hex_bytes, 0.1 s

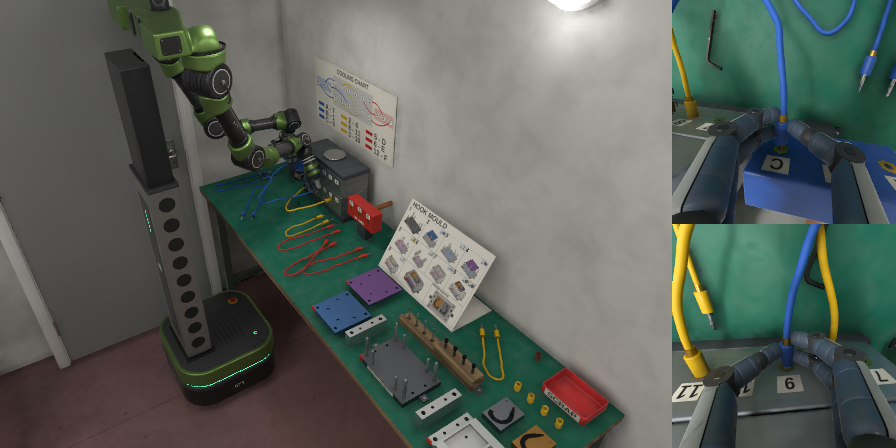R -107 1249 2048, 5 99 13, -60 -7 79, 7, tips 0 -10 142, 12 14 145, -12 15 146. L -230 1203 2233, 5 99 -16, -52 16 84, 7, tips 0 11 142, 12 -12 146, -12 -14 147. Base. Camera 2150, 0 57 82, 100 1 0

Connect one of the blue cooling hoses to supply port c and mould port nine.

7F8802800800800800FFF800800800800800800800800800800800800800800800FFF800800800800800800800800800805801800
